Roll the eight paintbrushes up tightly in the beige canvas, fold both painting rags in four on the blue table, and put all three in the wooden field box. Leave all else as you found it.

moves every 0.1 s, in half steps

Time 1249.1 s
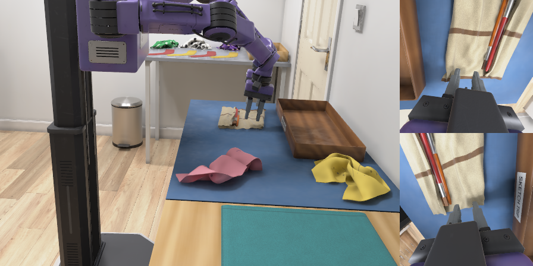C519 R551610614488599504599513490030e513521549 L556610662486599497401486511030e505503689

R550494509500498479500 L550496509500498482500
R549496510497500479504 L549498510498498483504
R545500509499500480500 L545500509498498483500
R536502505500500482500 L539500506500500484500
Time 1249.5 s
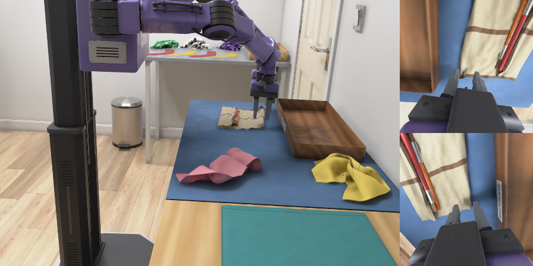C519 R559610615499600503599501490034e512521552 L565610663496600496401496510034e505503689

R524502503499500487500 L527500503
L514500501500500494500
hold
hold
hold
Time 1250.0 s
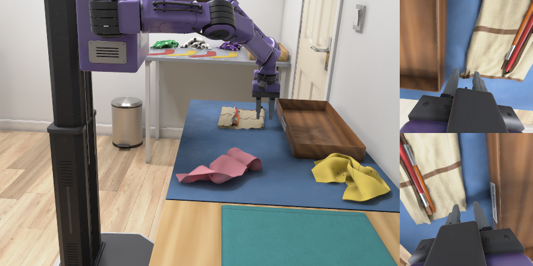C519 R561610616504600503599497490034e512521553 L567610664500600496400500510034e505504689

R487498498e502498485 L489498502499500498500
R475496495503500500503e506488473 L476496503497500500503
R452494491504500502500 L457494508
R439492487504500502500 L444492512496500501500e473476539
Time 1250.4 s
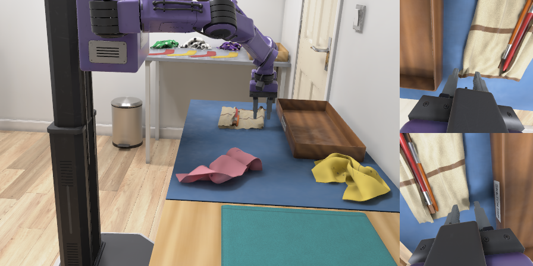C519 R558609615504600504599497490037e513519550 L564610664500600495400500510037e504501691

R426496482505500503500 L435494517
R425496481 L434496518496502501500
R423498479505500503500 L434498518496502501500
R423500479 L432500519496500501500
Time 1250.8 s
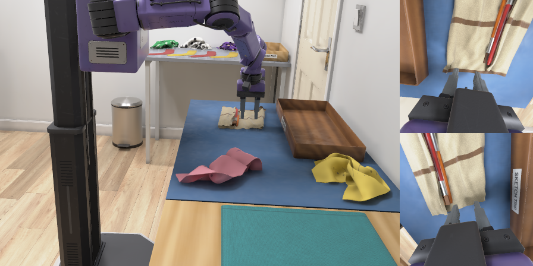C519 R545609612503600507599498490037e513512542 L553609667500600493401501510037e498497698

R422502480504500505503e497470466 L432502519496500501503
R423502482504500505500e497474469 L435504517494500500500
R437504486e497484476 L444506512
R452506491504500502500 L456506507496500501500
